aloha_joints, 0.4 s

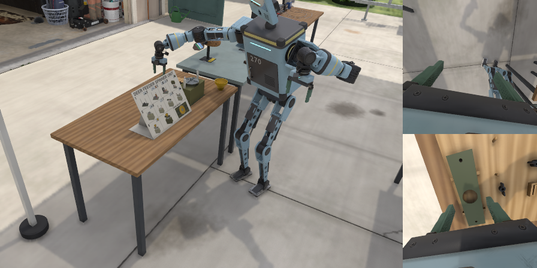R joints 84 69 -84 44 -85 72 128, 431 -707 85, 0 -1 -100, -44 90 -1, 70. L joints 138 82 -96 107 -79 111 -154, 379 476 381, 0 0 -100, 0 -100 0, 110. Torso joints 464. Base. Camera 1758 1308 1134, -55 -62 -55, -77 64 5
[2.402, 1.430, -1.670, 1.862, -1.383, 1.931, -2.681, 1.00, 1.473, 1.199, -1.458, 0.776, -1.476, 1.253, 2.237, 0.63, 0.464, 0.000, 0.000, 0.000]

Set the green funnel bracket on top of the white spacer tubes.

[2.402, 1.430, -1.669, 1.863, -1.383, 1.931, -2.681, 1.00, 1.399, 1.103, -1.445, 0.613, -1.425, 1.204, 2.152, 0.63, 0.464, 0.000, 0.000, 0.000]
